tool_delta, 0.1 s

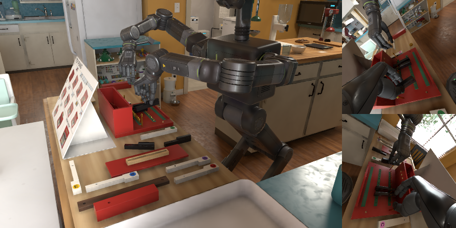R -180 393 1217, 0 100 0, -1 0 -100, 19, tips 15 30 124, 23 64 126, 6 64 125, -10 40 66, -21 39 60. L -87 424 1046, 5 100 3, 62 -1 -78, 7, tips 15 -36 125, 21 -58 126, 4 -58 125, -10 -40 66, -21 -39 59. Base. Camera 1416, 0 42 91, 100 -1 0

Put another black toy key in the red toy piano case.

R500500500500500500501t500500500i500500500r500500500l500500500 L496479524500499521493t501484494i500510497m500507497r500500500l500500500
